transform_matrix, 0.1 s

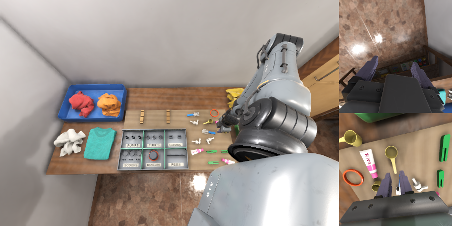R 23 -474 59, 0 0 -100, -47 88 0, 24. L 300 400 179, 0 0 -100, 100 0 0, 94. Base. Camera 190 -54 931, 21 -38 -90, -87 -48 0
right matrix: -0.880 -0.475 0.003 0.023 -0.475 0.880 0.000 -0.474 -0.003 -0.001 -1.000 0.059; gripper: 0.024
left matrix: 0.001 1.000 0.003 0.300 1.000 -0.001 0.003 0.400 0.003 0.003 -1.000 0.179; gripper: 0.094
base: 0.000 0.000 0.000

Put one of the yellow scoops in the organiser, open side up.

right matrix: -0.880 -0.475 0.003 0.024 -0.475 0.880 0.000 -0.474 -0.003 -0.001 -1.000 0.054
